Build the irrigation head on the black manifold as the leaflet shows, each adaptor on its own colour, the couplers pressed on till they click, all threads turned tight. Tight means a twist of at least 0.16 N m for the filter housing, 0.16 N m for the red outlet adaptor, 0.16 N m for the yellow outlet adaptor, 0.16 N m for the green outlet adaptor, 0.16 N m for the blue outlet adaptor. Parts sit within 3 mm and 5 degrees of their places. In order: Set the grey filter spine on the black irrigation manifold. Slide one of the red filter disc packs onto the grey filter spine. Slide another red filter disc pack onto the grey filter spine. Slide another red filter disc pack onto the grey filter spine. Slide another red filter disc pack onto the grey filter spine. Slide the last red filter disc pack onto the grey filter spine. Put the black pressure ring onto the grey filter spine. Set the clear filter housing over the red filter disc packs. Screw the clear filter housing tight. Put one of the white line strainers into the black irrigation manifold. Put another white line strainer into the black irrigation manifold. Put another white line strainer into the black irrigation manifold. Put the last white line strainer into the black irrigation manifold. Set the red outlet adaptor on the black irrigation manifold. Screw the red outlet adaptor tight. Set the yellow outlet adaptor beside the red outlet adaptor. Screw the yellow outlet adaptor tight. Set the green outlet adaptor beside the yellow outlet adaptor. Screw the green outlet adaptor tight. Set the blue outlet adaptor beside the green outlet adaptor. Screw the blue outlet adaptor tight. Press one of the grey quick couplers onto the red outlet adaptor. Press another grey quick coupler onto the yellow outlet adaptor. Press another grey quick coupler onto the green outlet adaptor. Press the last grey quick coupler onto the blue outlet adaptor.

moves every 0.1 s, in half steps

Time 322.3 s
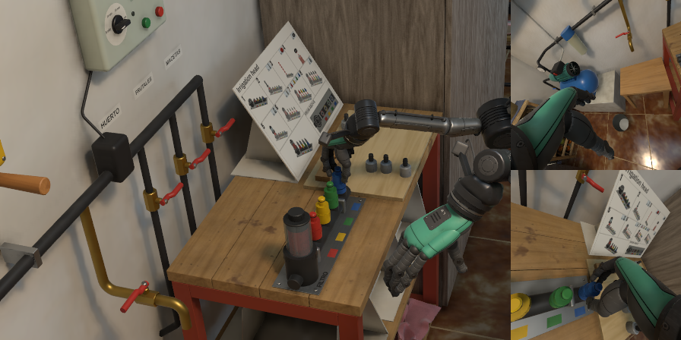C532 R521778674502600499442502582031t514524624i525570626m506569625r490542556l478541551e614750669 L544720512500600500599500515096t515512623i521394624m504394625r487393622l472396602e630690459

R501496503500382500500i499500500r500499504l500499503
R501498503500382500500t501500500r500501505l500498506e554468587
R499498502500382500500m500501500r500499506l501499505
R499496502501382503500r500499504
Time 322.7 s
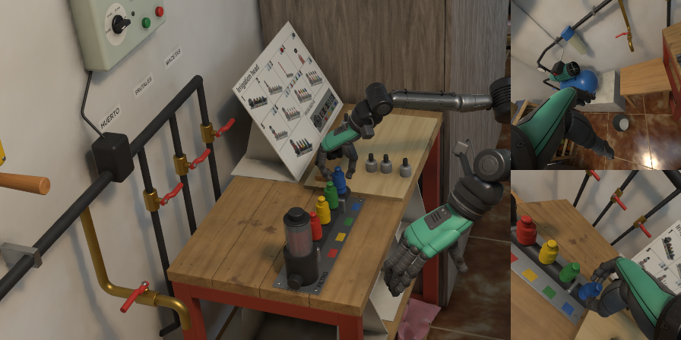C532 R521778674504600501401504511032t515523624i524570626m506570625r490541562l478539556e625744685 L544720512500600500599500515096t515512623i521394624m504394625r487393622l472396602e630690459

R499498504499384504500r500498503l501500502
R499498504499384504500r500500502l500500502e477460530
R498498506499384502500r500500502
R497498503499384502500l500500502
